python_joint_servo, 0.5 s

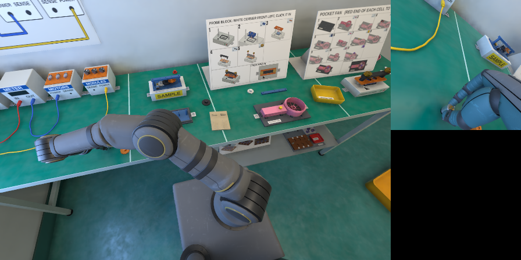R joints -47 52 30 67 -60 85 122, 374 411 20, 0 0 -100, 81 -59 0, 1, tips 13 30 104, 13 50 105, 5 37 62. Torso joints 442. Base. Camera 7 144 600, 52 -13 -84, -23 -97 0
arm.servo_j([-0.816, 0.910, 0.531, 1.173, -1.040, 1.478, 2.126])
arm.gripper.move(0.001)
arm.move_thumb(0.013, 0.030, 0.104)
arm.move_index(0.013, 0.050, 0.105)
arm.move_middle(0.005, 0.037, 0.062)
torso.move(0.442)
base.move(0.000, 0.000, 0.000)

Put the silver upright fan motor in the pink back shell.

arm.servo_j([-0.816, 0.848, 0.541, 1.134, -1.011, 1.545, 2.058])
arm.gripper.move(0.000)
arm.move_thumb(0.014, 0.037, 0.103)
arm.move_index(0.014, 0.043, 0.103)
arm.move_middle(0.005, 0.037, 0.058)
